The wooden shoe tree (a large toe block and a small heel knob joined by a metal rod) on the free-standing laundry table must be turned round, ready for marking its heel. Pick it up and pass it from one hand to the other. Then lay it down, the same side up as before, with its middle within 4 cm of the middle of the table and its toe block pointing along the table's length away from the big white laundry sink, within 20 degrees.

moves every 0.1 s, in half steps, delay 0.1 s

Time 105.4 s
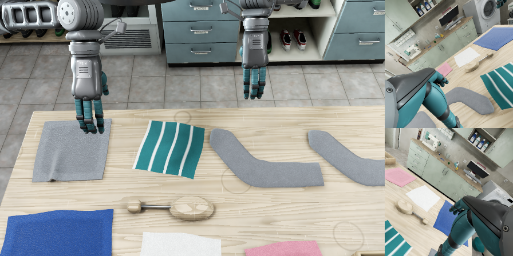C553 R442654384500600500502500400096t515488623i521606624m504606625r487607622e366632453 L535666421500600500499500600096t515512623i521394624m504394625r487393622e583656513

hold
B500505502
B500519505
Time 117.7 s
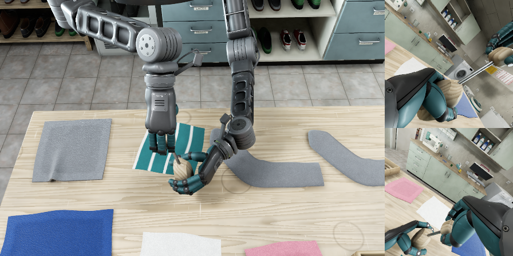C553 R484660365500600499498499400031t515522625i521568625m504568625r488567622e417627451 L486699366402518495495501600044t516481623i521422624m504423624r487419621e539697482

R500500500t501509498i500495499m500498499
Rt501500500i500499500m500499500r500499500
Rt500498500i500502500m500502500r500502500
Rt500496500i500504500m500504500r500505500
Rt500491500i500511500m500511500r500514500
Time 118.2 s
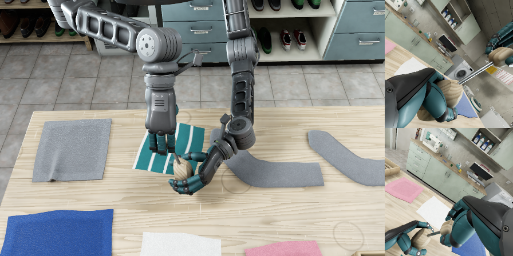C553 R484660365500600499498499400034t515520625i521570625m504569626r488567622e417627451 L486699366402518495495501600044t515481623i521423624m504423624r487419621e539697482

Rm500510500
Rt500496500i500506500
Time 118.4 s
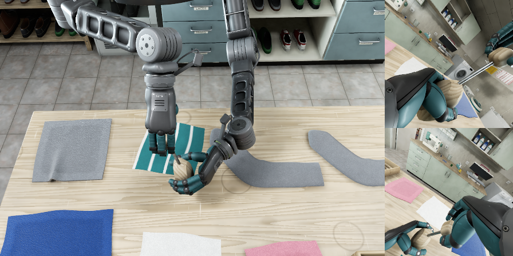C553 R484660365500600499498499400042t515517625i521574625m504574626r488573622e417627451 L486699366402518495495501600044t516481623i521423624m504423624r487419621e539697482

hold
hold
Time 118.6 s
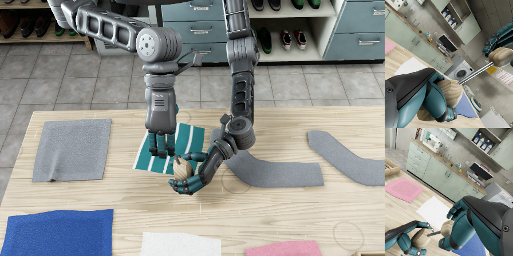C553 R484660365500600499498499400053t515512625i521580625m504580626r488580622e417627451 L486699366402518495495501600044t516481623i521423624m504423624r487419621e539697482

L500498500
R496486503 L504498499499500496500
R487464508 L510498497501500492500
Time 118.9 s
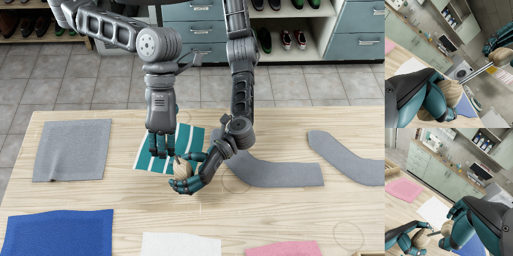C553 R484660365500600499498499400053t515513625i521580625m504581626r488581622e417627451 L486699366402518495495501600044t516481623i521423624m504423624r487419621e539697482

R466452519 L523496495500500486500
R440456535 L537494491501500478500
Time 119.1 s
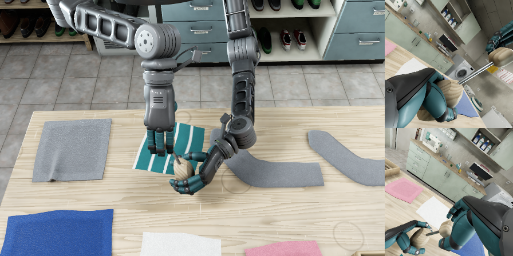C553 R483657366500600499498499400053t515513625i521580625m504581626r488581622e416625451 L486699366402521495495501600044t516481623i521423624m504423624r487419621e540696482

R418470546e386482496 L547496489502500469500
R410486551 L553496488503500463500
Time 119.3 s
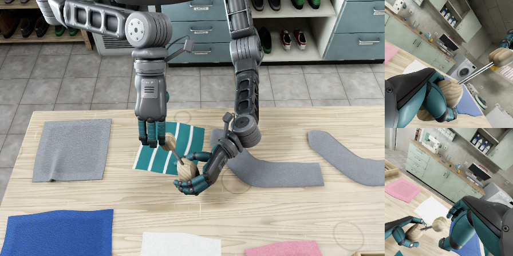C553 R477652369500600499498499400053t515513625i521580625m504581626r488581622e407623450 L490699365404528495495501600044t515481623i521423624m504423624r487419621e543695481

R407500554 L557500488503500461500
R409512555 L559502488500500460500
